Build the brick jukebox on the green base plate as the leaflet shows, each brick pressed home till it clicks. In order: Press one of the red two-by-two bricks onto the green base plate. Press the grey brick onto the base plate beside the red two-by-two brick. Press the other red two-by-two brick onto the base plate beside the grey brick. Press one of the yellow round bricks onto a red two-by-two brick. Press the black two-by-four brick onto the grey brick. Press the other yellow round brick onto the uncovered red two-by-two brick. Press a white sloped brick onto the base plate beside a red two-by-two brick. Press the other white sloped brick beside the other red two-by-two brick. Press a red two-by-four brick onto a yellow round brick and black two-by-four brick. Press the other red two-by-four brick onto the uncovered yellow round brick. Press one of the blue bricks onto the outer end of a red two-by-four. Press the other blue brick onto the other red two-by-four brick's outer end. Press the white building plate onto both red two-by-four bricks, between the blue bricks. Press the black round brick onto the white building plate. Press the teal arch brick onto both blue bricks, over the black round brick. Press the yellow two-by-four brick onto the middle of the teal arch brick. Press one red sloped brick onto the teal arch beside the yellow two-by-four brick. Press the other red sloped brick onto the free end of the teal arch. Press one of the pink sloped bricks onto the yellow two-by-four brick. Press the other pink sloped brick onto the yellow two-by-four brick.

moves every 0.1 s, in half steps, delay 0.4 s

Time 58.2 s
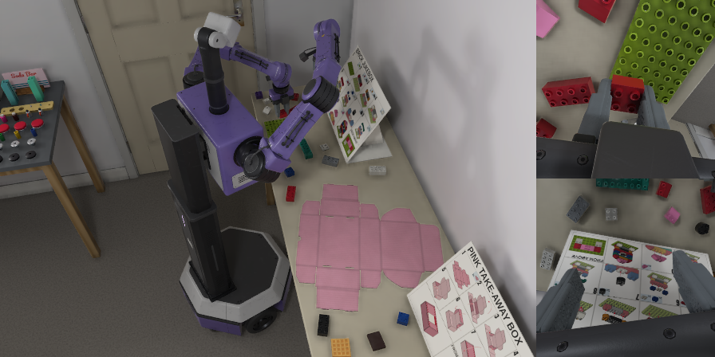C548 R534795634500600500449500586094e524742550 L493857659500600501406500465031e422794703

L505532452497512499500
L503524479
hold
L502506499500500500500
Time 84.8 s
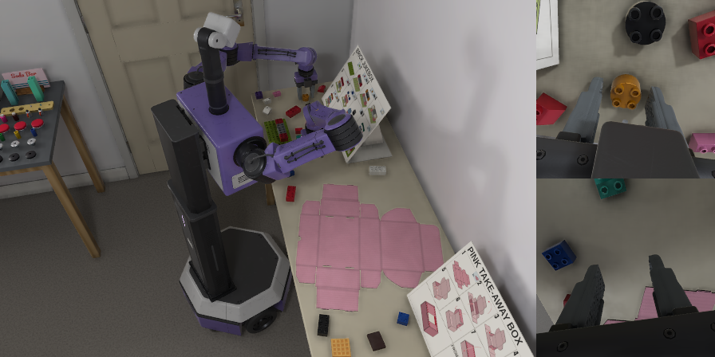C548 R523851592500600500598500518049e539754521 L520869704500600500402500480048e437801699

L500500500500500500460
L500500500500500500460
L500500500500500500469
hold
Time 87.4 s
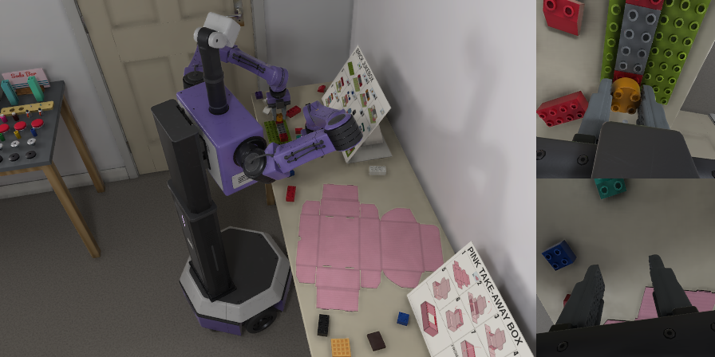C548 R523851592500600500598500518049e539754521 L489861661500600500402500481030e417796703

L500502500
L500506500
L500508500
L500508500
L500508500
L500508500
L500512500
L500516500
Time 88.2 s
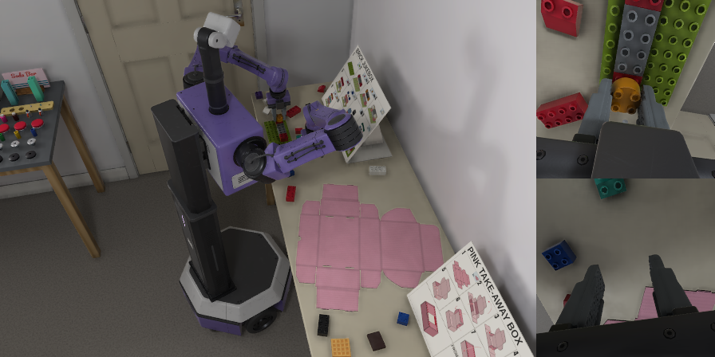C548 R523851592500600500598500519049e539754521 L489862661500600500402500481030e417796703

L500520500
L500522500
hold
hold
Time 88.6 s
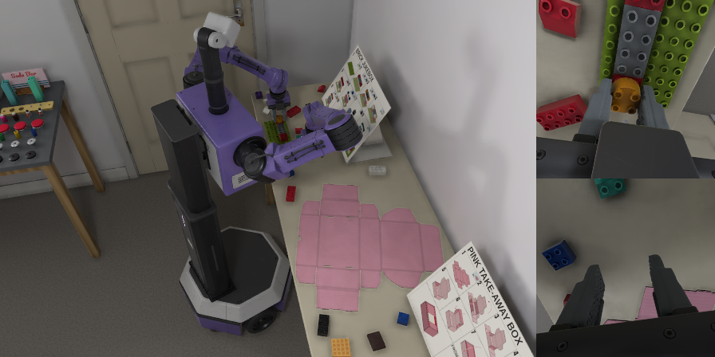C548 R522851592500600501598500518049e539754521 L489862661500600500402500481030e417796703

hold
L500510500
L500502500
L500500500
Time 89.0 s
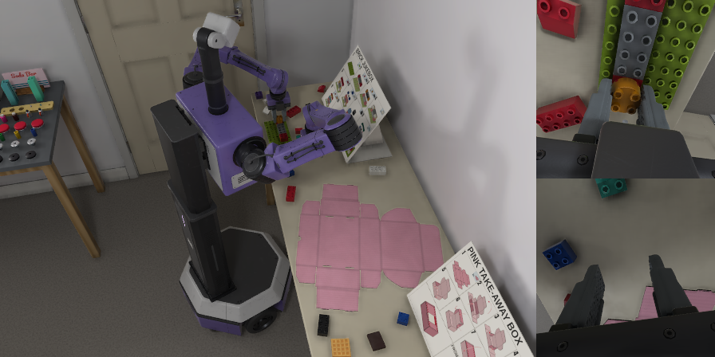C548 R522851592500600501598500519049e539754521 L489863661500600500402500481030e417797703

L500500500500500500518
R500498500
hold
hold
L500496500
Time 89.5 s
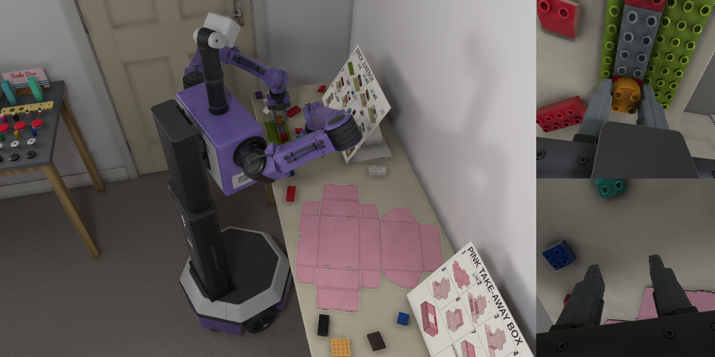C548 R523851592500600500598500519049e539754521 L489863661500600500402500481032e417796703

L500484500e496500500
L500464500e500490500
Re497498502 L503432505e497478502
L510412515500498500500e498470501
L529436546
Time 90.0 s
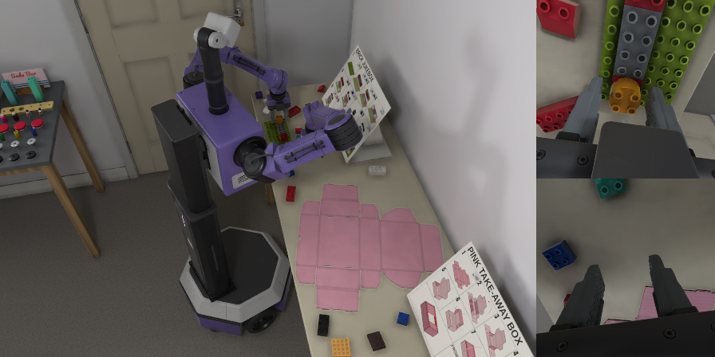C548 R523851592500600501598500518049e539753521 L489863661500600500402500481048e417796703

L550480578498496501500
L565516601499496503500
L569530608500496500500
L558530591500496500500e527516497
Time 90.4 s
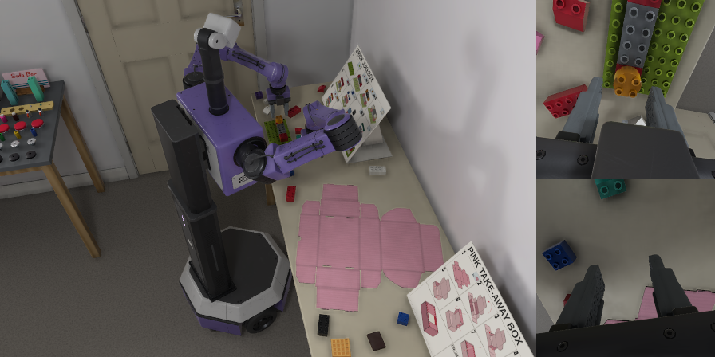C548 R523851592500600500598500518049e539753521 L490852662501600500402501481048e417793703

L540522567e518514498
L522512538502498499500e515512498
hold
hold
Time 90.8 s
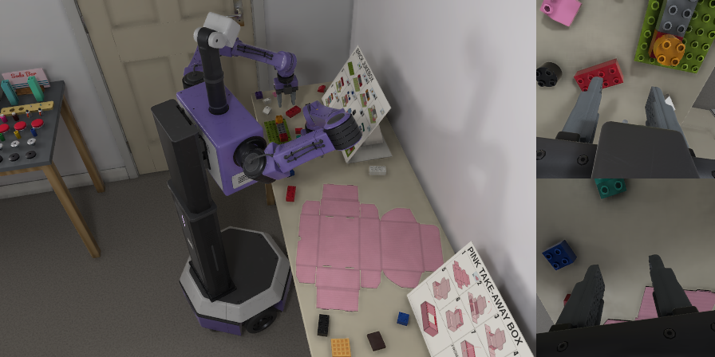C548 R523851592500600500598500518049e539753521 L500853678500600500402500478048e421794703

hold
hold
hold
hold
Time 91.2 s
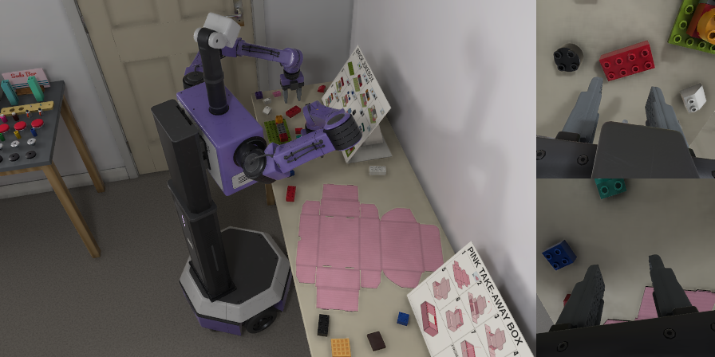C548 R523851592500600501598500519049e538753521 L504856685500600500403500477048e422795703

L500500500 B500500504
B500500516
B500500534
B500500550
R498500504 L495502503 B500500561
L496500502 B500500567
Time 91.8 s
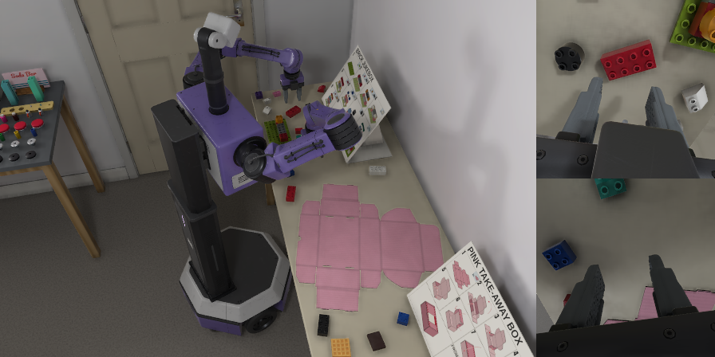C548 R522851593500600501598500519049e539753523 L503856685500600500403500477048e420795703

R498500501500498500500 B500500568
B500500564
B500500555
B500500542
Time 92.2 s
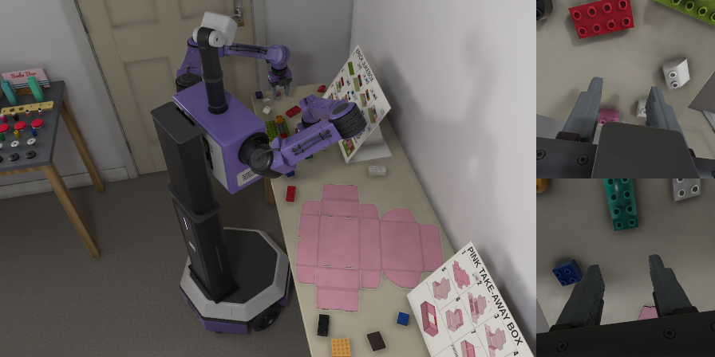C548 R518851607500600500594500534049e545753542 L484856695500600500407500462048e397795699

B500500526
R503500497 B498500508
R504500497500502500500 L504500499 B488500488
L504500497 B473501470
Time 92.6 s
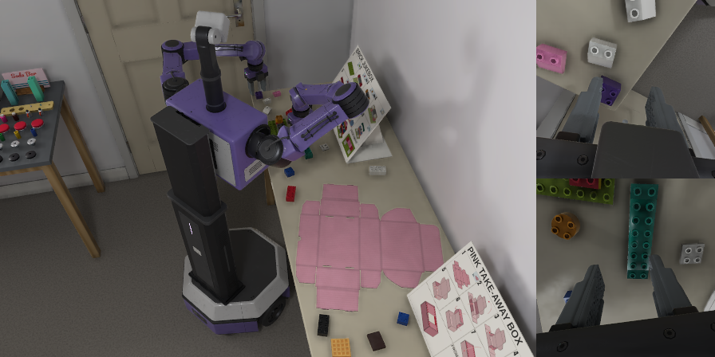C548 R509851622500600500586500551049e548753562 L461856703500600500416500446048e376795692

L503496493 B459502456
R495494489 B451502450
R498496492 B452502452
B461501461
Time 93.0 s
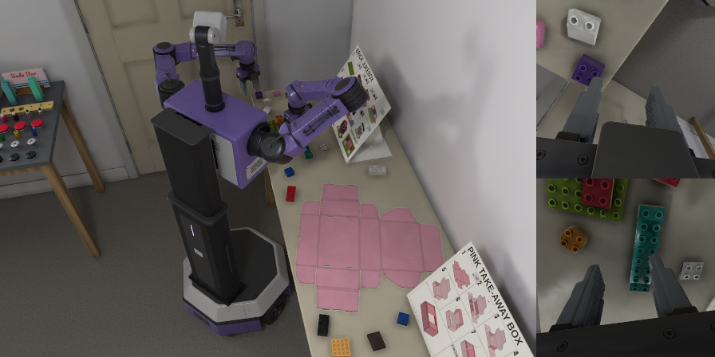C548 R508851621500600500586501551049e545753555 L458856701500600500416500445048e376795689

B477501476
R504504509 L503506507
hold
L502504504
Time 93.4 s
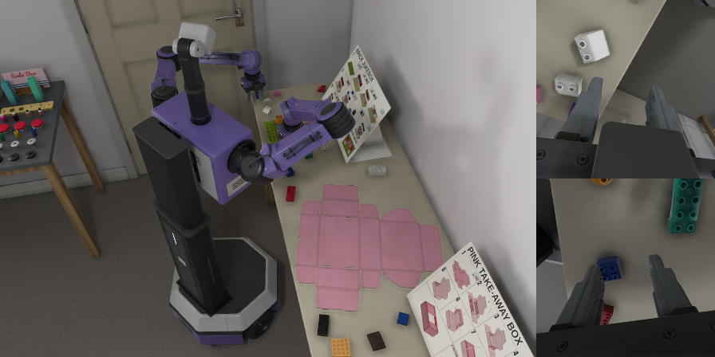C548 R500850592500600501592500538049e529753525 L463855680500600501409500458048e380795681

hold
hold
hold
L501500502
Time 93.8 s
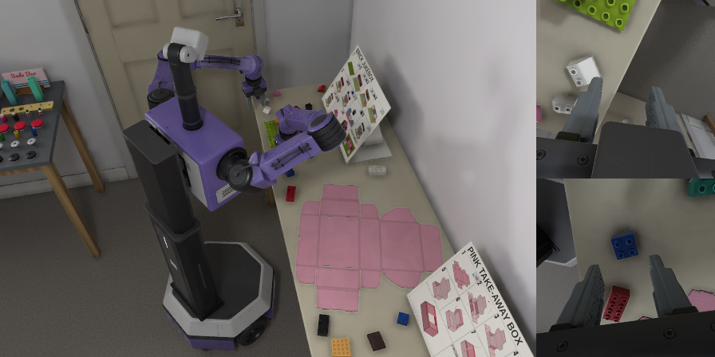C548 R499851589500600500593500536049e527753522 L465856677500600500408500460048e381795680

hold
hold
hold
L499488498
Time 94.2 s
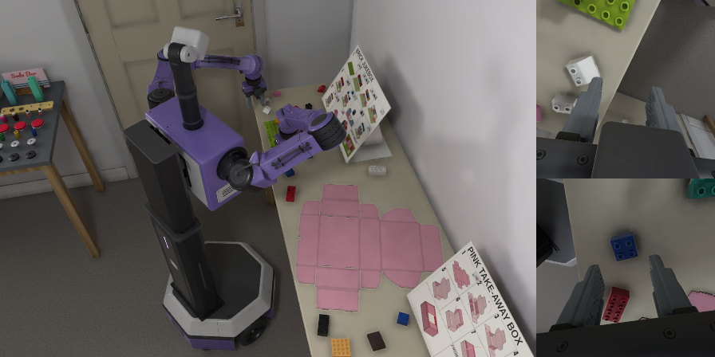C548 R499851589500600500593500536049e527753522 L464856676500600500408500460048e380795680

L500476500
L500466500
L500464500
L499474498
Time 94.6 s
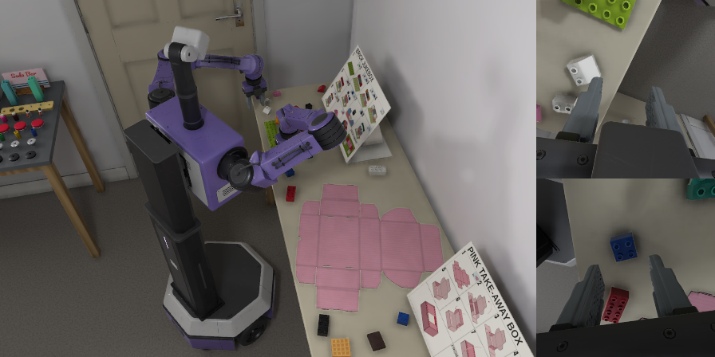C548 R499851589500600500593500536049e527753522 L464855677500600500408500460048e380795680

hold
L500496500
hold
hold
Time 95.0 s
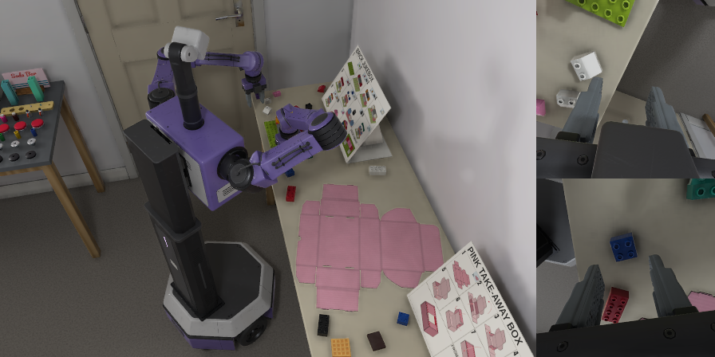C548 R499851589500600500593500536049e527753522 L464850677500600500408500460048e380793680

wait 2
B500500496
B500500485
B500500468
R501500497 B500500452
L505498496 B500500440
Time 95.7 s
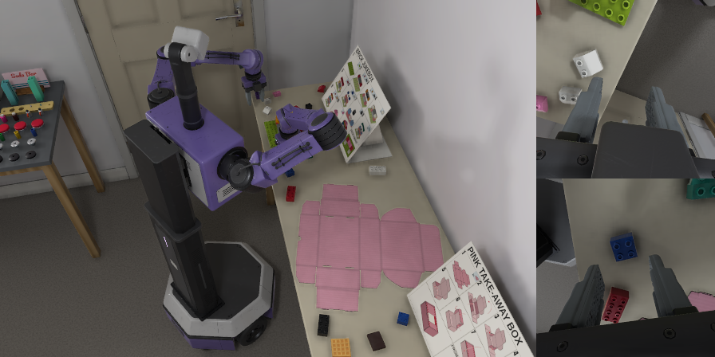C548 R499851589500600500593500536049e527753522 L464849677500600500408500460048e381792680

R503500496 B500500433
R501500497 B500500430
B500500433
L500500500 B501500440
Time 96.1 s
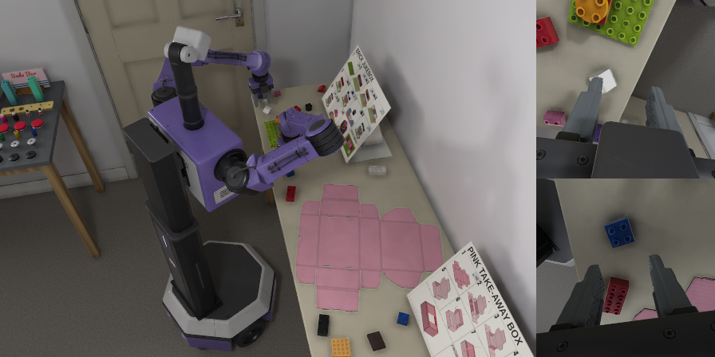C548 R502851580500600500597500526049e523753508 L477849671500600500405500470048e397792683

B501500451
B500500465
L497500503 B500500482
R497498503
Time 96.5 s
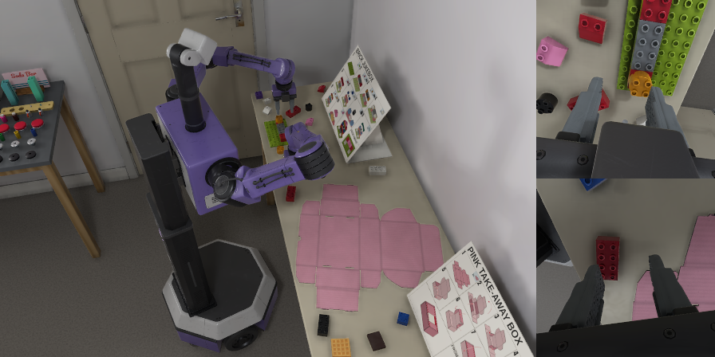C548 R507851560500600500600500506049e512753486 L500849654500600500401500490048e424792683

R499498504 L496500504
hold
hold
hold
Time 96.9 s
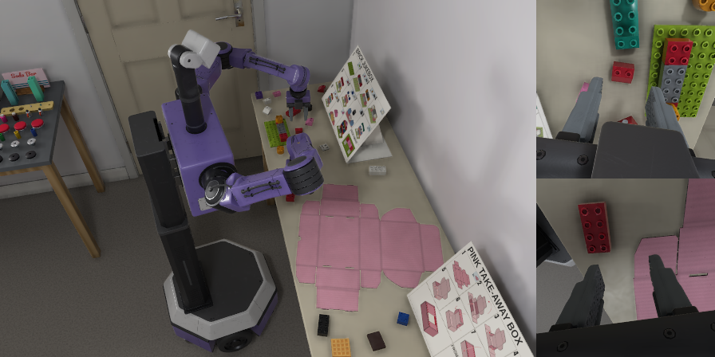C548 R507851552500600501600500497049e508753479 L509849646500600500400500499048e433792682

hold
hold
R504502487
R511502469
